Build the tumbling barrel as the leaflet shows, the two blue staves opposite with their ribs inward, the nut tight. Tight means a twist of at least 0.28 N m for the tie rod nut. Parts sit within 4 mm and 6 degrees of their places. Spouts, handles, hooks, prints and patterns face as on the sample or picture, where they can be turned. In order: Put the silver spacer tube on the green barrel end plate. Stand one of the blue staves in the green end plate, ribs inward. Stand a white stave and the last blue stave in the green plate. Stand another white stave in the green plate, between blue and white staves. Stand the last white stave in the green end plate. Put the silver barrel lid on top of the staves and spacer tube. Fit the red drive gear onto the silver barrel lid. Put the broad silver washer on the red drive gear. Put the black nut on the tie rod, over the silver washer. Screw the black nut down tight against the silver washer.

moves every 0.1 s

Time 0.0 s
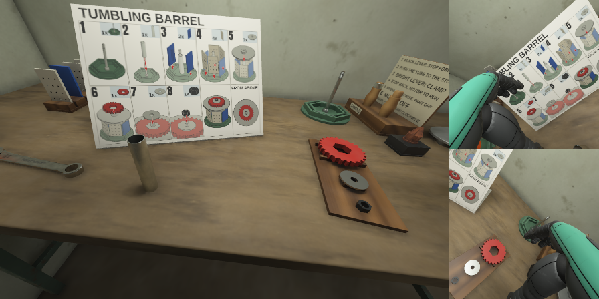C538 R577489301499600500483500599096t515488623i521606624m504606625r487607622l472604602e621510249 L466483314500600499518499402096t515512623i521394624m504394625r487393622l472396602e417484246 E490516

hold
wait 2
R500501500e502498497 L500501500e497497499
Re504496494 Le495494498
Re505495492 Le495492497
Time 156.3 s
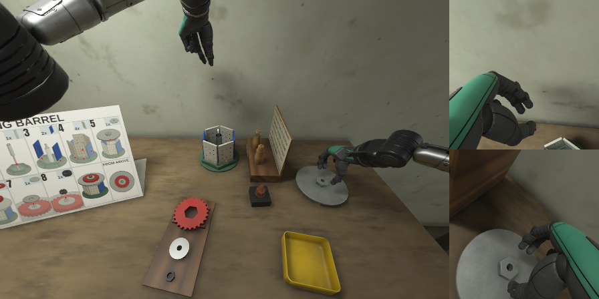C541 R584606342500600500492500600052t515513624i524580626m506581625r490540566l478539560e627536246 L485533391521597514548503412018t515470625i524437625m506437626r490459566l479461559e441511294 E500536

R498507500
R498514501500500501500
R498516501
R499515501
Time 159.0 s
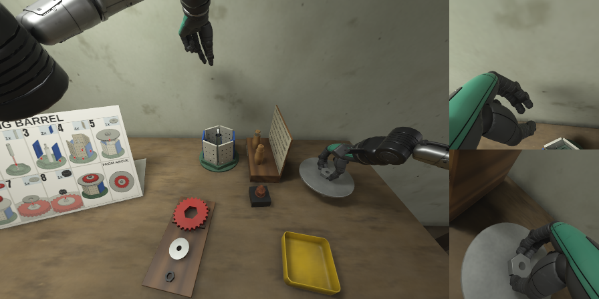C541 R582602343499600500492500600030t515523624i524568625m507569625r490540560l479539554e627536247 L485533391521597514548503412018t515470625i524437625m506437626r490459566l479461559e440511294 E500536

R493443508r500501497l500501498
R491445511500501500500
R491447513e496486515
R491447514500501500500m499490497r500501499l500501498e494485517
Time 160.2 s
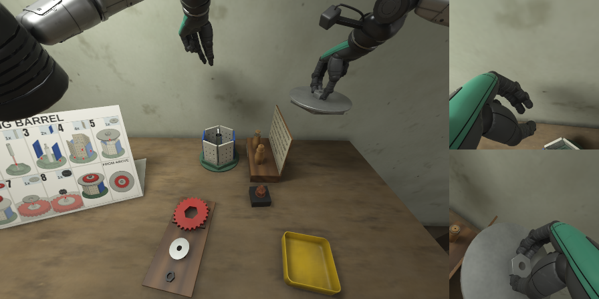C541 R566548367500600499497500600030t515523624i524568625m506569625r490542556l478541551e612517272 L485533391521597514548503412018t515470625i524437625m506437626r490459566l479461559e441511294 E500536

R490497515
hold
hold
hold
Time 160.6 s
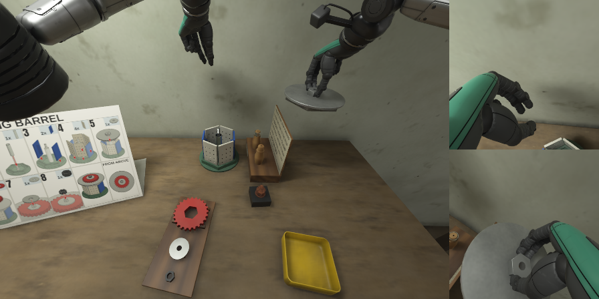C541 R563547371499600500498500600030t515523624i524568625m506569625r490542556l478541551e608517275 L485533391521597514548503412018t515470625i524437625m506437626r490459566l479461559e440511294 E500536

R499498499
hold
B499499504
B496497514
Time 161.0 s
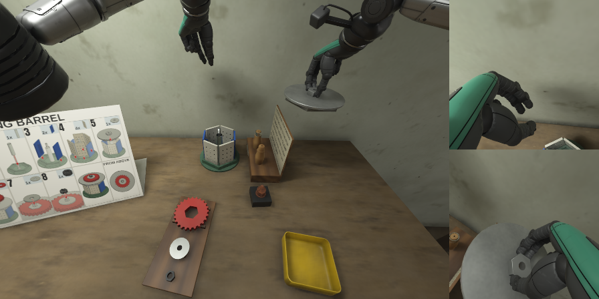C541 R563548371500600500498500600030t515523624i524568626m506569625r490542556l478541551e609517274 L485533391521597514548502412018t515470625i524437625m506437626r490459566l479461559e441511294 E500536

B491494528
B486492542
R500496496500500499500 B482489554
Re499495499 B479487563
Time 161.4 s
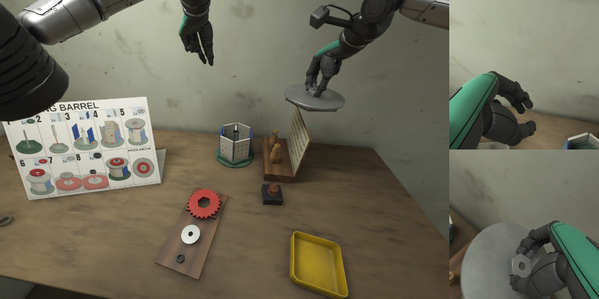C541 R563548371500600500498500600030t515523624i524568625m506569625r490542556l478541551e608517275 L485533391521597514548502412018t515470625i524437625m506437626r490459566l479461559e441511293 E500536

B477485569
R500497499 B477484571
B478485570
B479486566
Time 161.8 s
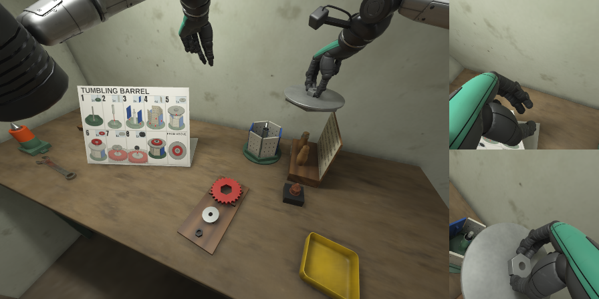C541 R563548371500600500498500600030t515523624i524568625m506569625r490542556l478541551e609516274 L485533391521597514548503412018t515470625i524437625m506437626r490459566l479461559e442511297 E500536

B481488559
B484490549
B488493536
B493495522
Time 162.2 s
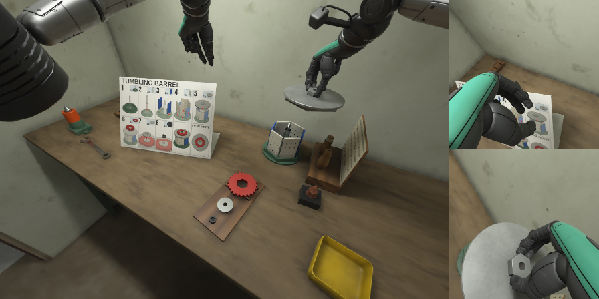C541 R563547371500600500498500600030t515523624i524568625m506569625r490542556l478541551e608516275 L485533391521597514548503412018t515470625i524437625m506437626r490459566l479461559e441511294 E500536

Rt502524493i499488497r500501499
hold
hold
hold
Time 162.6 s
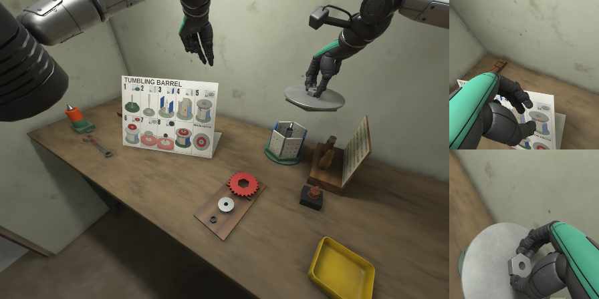C541 R563548371500600500498500600030t515523624i524568626m506569626r490543556l478541551e608516274 L485533391521597514548502412018t515470625i524437625m506437626r490459566l479461559e440511293 E500536

hold
hold
hold
hold
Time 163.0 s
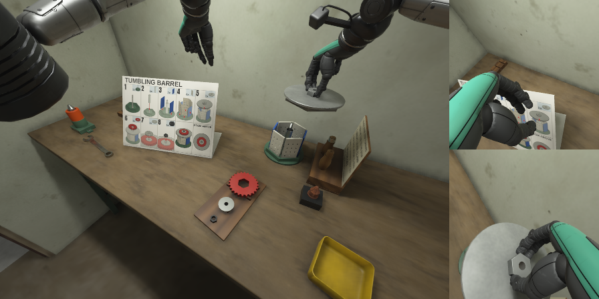C541 R563548371500600500498500600030t515523624i524568626m506569626r490543556l478541551e608516275 L485533391521597514548503412018t515470625i524437625m506437626r490459566l479461559e441511294 E500536

hold
hold
R498510508500500499500
R498523518
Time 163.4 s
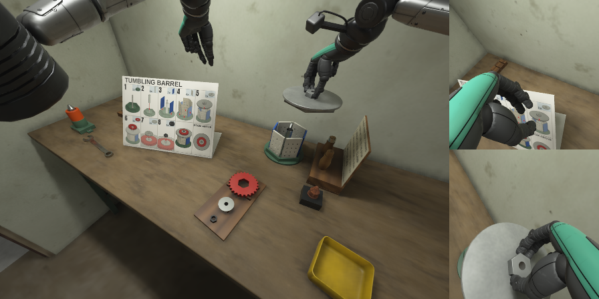C541 R563551374501600500498500600030t515523624i524568626m506569626r490543556l478541551e607516276 L485533391521597514548503412018t515470625i524437625m506437626r490459566l479461559e441511294 E500536

R497535526500500498500
R496540530500500498500
R496543528500500498500e481513520
R497540523501501498500e483513517
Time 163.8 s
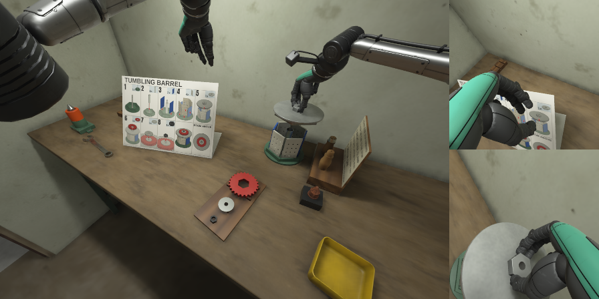C541 R562570386504600499499501600030t515523624i524568626m506569626r490543556l478541551e600522284 L485533391521597514548502412018t515470625i524437625m506437626r490459566l479461559e441511293 E500536

R498532514e489511511
R499523505501500499500
R500511500
R500501499
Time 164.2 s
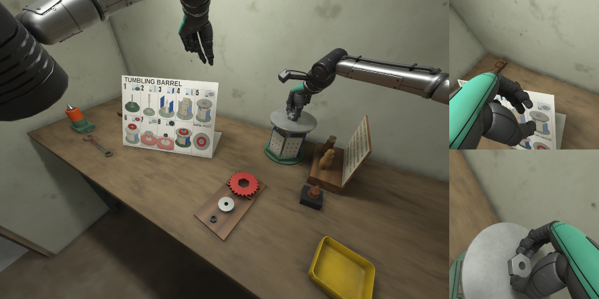C541 R561579389505600500499500600030t515523624i524568626m506569626r490543556l478541551e597526287 L485533391521597514548502412018t515470625i524437625m506437626r490459566l479461559e441511294 E500536

hold
hold
hold
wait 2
R499497498
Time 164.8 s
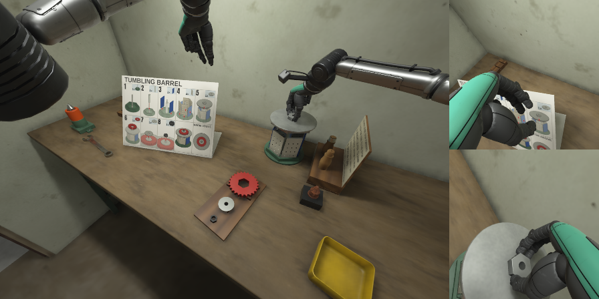C541 R561579389505600500499500600030t515523624i524568626m506569626r490543556l478541551e597526287 L485533391521597514548502412018t515470625i524437625m506437626r490459566l479461559e441511294 E500536

hold
hold
R500497499
Rt503523493m499489496
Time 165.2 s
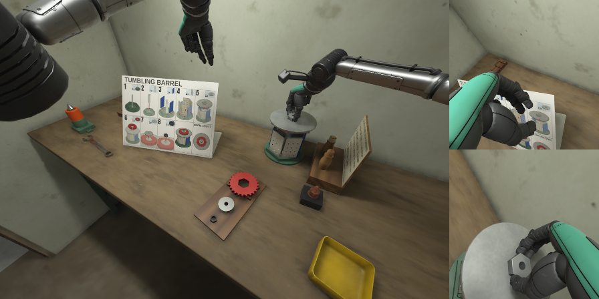C541 R561579388505600500499500600030t515523624i524568626m506569626r490543556l478541551e597526287 L485533391521597514548502412018t515470625i524437625m506437626r490459566l479461559e441511294 E500536

R500498500
R500500500500501501500
R500502500
R501503500
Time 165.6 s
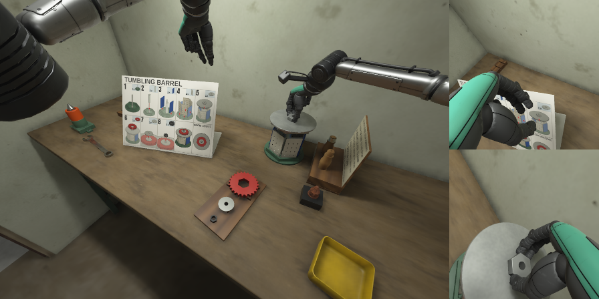C541 R561579389504600500500500600030t516523624i524569626m506569626r490543556l478541551e597526287 L485533391521597514548502412018t515470625i524437625m506437626r490459566l479461559e441511294 E500536

R500503500
R500503499
R500502499
R500502499
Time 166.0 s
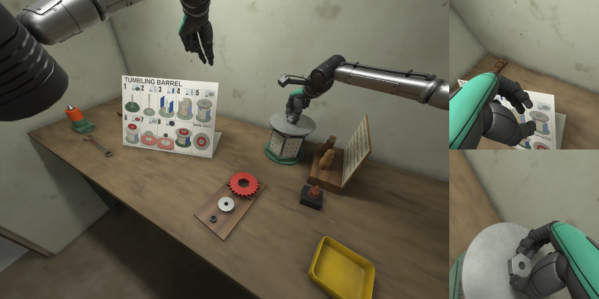C541 R562582389504600500500500600030t516523624i524569626m506569626r490543556l478541551e597527287 L485533391521597514548502412018t515470625i524437625m506437626r490459566l479461559e441511294 E500536

R499503499
R499504499
R499504499
R499503499
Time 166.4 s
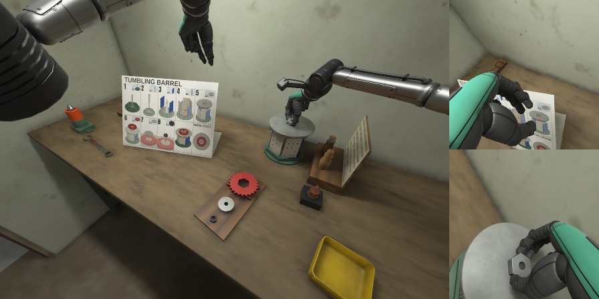C541 R562585389504600500500500600030t516523624i524569626m506569626r490543556l478541551e597528287 L485533391521597514548502412018t515470625i524437625m506437626r490459566l479461559e441511294 E500536

R499503499
R499503499
R499503499
R499503499
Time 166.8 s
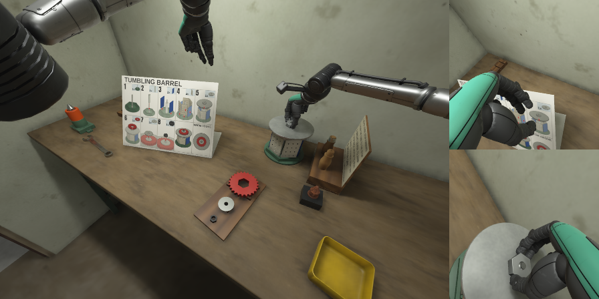C541 R562587389504600500500500600030t516523624i524569626m506569626r490543556l478541551e597529288 L485533391521597514548502412018t515470625i524437625m506437626r490459566l479461559e440511294 E500536

R499503499
R499504499
R499502499
hold
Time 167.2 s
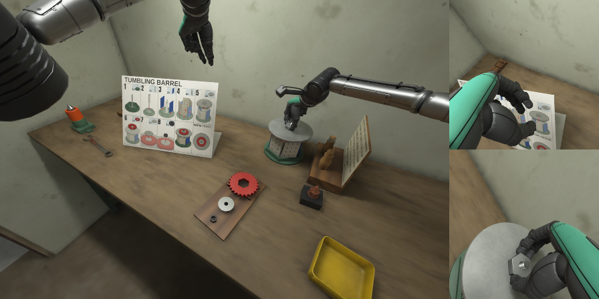C541 R562589389504600500500500600030t516523624i524569626m506569626r490543556l478541551e597530288 L485533391521597514548502412018t515470625i524437625m506437626r490459566l479461559e440511294 E500536

hold
R500499499t501517496i498490498m500491497
Rt500506499i499497499m500497499
Rt500499500i500501500m500501500
Rt500499500i501501500m500501500
Rt500499500i501502500m500502500
Rt500498500i500502500m500502500
Rt500495500i500507500m500505500r500499501l500499501
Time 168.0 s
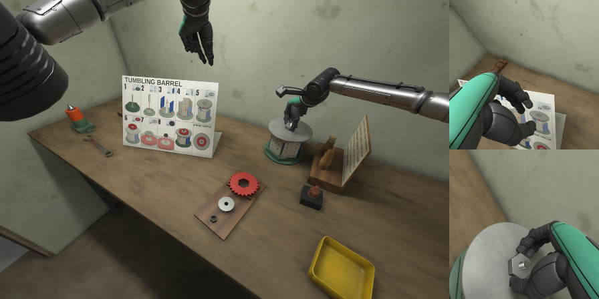C541 R562589389504600500500500600036t515521624i525572626m506572626r490543556l478541551e597530288 L485533391521597514548503412018t515470625i524437625m506437626r490459566l479461559e441511294 E500536

Rt500492500i499509500m500508500r500497503l501498503
R500500500t500495500i499506500r500498506l501498505
hold
Rm500501499r500500503
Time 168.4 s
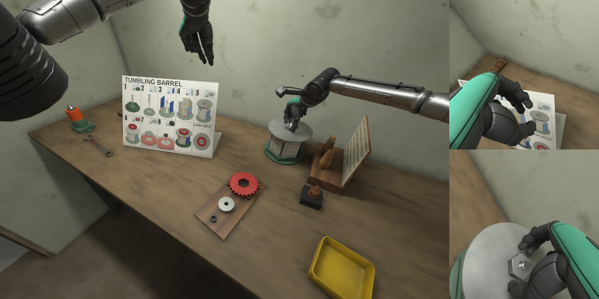C541 R562589389504600500500500600050t515514624i524579626m506579626r490540561l479539555e597530288 L485533391521597514548503412018t515470625i524437625m506437626r490459566l479461559e441511294 E500536

Ri500500499r500500502l500501503
R500498500r500500502
R500489500r500500502l500500503
R500478499r500500502e500489499
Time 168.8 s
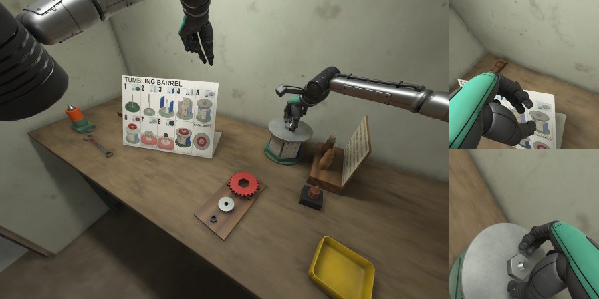C541 R562588389504600500500500600050t515514624i524579625m506579625r490540564l478540558e597530288 L485533391521597514548502412018t515470625i524437625m506437626r490459566l479461559e441511294 E500536

R500471499r500500502
R499468499r500500502
R500472499
R500477500
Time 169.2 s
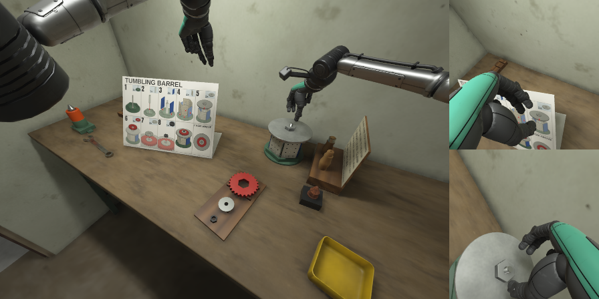C541 R562575389504600500500500600050t515514624i524579625m506579625r490540566l478539559e597525287 L485533391521597514548503412018t515470625i524437625m506437626r490459566l479461559e441511294 E500536

R500488500
R500495500
hold
hold
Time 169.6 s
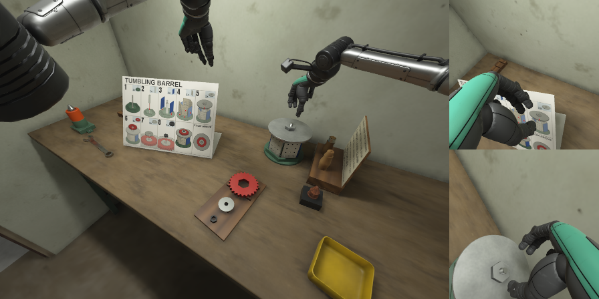C541 R562572389504600500500500600050t515514624i524579625m506579625r490540566l478539559e597524287 L485533391521597514548503412018t515470625i524437625m506437626r490459566l479461559e441511294 E500536

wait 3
R500500500
hold
R500500500
hold
hold
Rt500498500i500503500
Rt500487501i500516499m500509500r500499504l501500501
Rt500469496i499534492m500526496r498509529l501498514
Rt500458486i498542484m499537491r495545548l497519540
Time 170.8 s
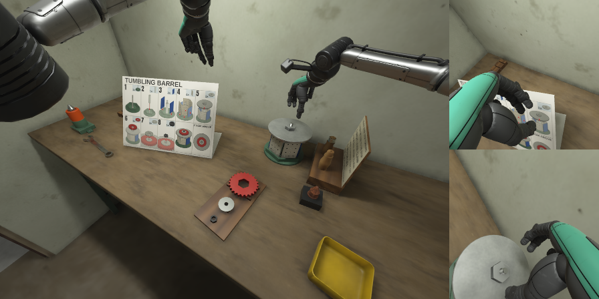C541 R562572389504600500500500600078t515500625i524596623m506590625r491540576l479538563e597524287 L485533391521597514548503412018t515470625i524437625m506437626r490459566l479461559e441511294 E500536

Rt501466484i497530486m498539484r493580535l492562539
Rt499479485i498518489r499580507l488583509
Rt500492493r502547490l494562487
Rt499497496m500505497r504517492l499528481
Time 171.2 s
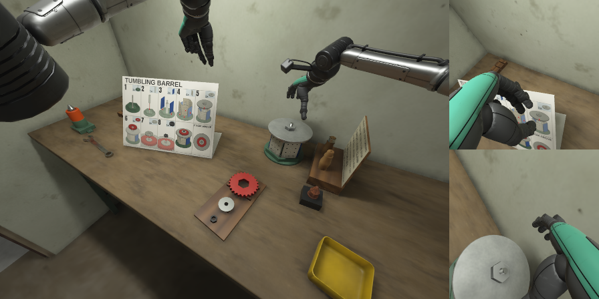C541 R562572389504600500500500600096t515466609i521628608m504628610r485621610l469609598e597524287 L485533391521597514548503412018t515470625i524437625m506437626r490459566l479461559e441511294 E500536

Rm500502499r502505497l501509490
R495502495500501500500t500506505i500494505m500495505r501495505l503493507
R486506486501502500500t500512510i500488510m500488510r500488510l502488511
R477510476501502500500i500488510m500488510r500488510e509496493
